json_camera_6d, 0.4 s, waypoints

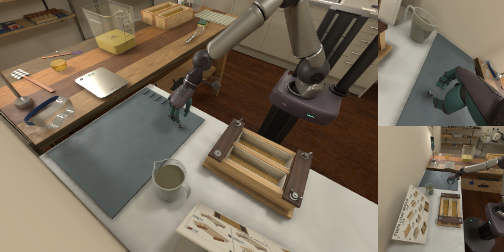R -32 -38 761, -5 65 76, -73 50 -47, 28, tips 15 25 124, 24 69 126, 7 68 125, -10 40 66, -21 39 60. Base. Camera 625, 5 -65 -76
{"arm": {"position": [-0.032, -0.038, 0.761], "rotation": [0.686, 0.572, -0.448, -0.726, 0.500, -0.473], "gripper": 0.028, "thumb": [0.015, 0.025, 0.124], "index": [0.024, 0.069, 0.126], "middle": [0.007, 0.068, 0.125], "ring": [-0.010, 0.040, 0.066], "little": [-0.021, 0.039, 0.060]}, "base": [0.000, 0.000, 0.000]}

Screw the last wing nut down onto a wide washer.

{"arm": {"position": [-0.037, -0.006, 0.799], "rotation": [0.669, 0.587, -0.456, -0.741, 0.480, -0.469], "gripper": 0.028, "thumb": [0.015, 0.025, 0.124], "index": [0.024, 0.069, 0.126], "middle": [0.006, 0.069, 0.125], "ring": [-0.010, 0.040, 0.066], "little": [-0.022, 0.039, 0.060]}, "base": [0.000, 0.000, 0.000]}
